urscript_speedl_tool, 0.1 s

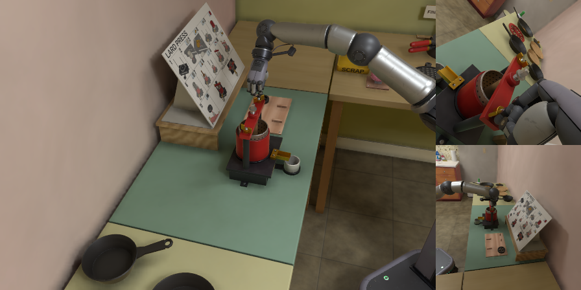R 97 734 1099, 0 100 0, -42 0 -91, 0, tips 17 35 68, 16 33 102, 5 36 62, -8 34 55. Base. Camera 943, -3 65 76, 100 5 0

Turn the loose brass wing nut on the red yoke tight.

speedl(in_tool([0.010, 0.008, 0.027, -0.05, 0.01, 0.21]), a=5)
rq_move(255)
set_thumb([0.004, 0.013, 0.001])
set_index([-0.002, 0.031, -0.006])
set_middle([0.000, 0.000, 0.000])
set_ring([0.000, 0.000, 0.000])
set_base([0.000, 0.000, 0.00])
